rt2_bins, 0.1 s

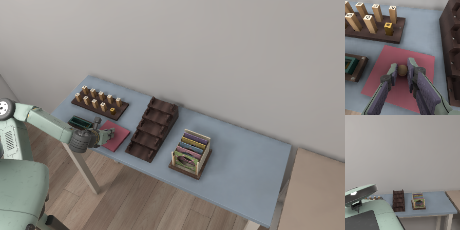R 565 -224 936, 69 -16 -71, -22 -98 0, 20. Base. Camera -169 -607 1996, 62 7 -78, 6 -100 -4

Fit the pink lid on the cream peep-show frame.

0 128 127 137 128 128 124 255 128 128 128
